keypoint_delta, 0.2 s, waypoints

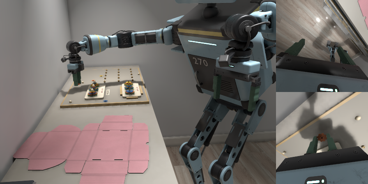R -364 434 1425, 1 100 -1, 23 1 97, 31. L 273 277 698, 0 100 0, -55 0 83, 110. Base. Camera 491, -1 33 94, 100 2 0

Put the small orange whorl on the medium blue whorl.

R535473486501500504499500495 L500500500 B500500500
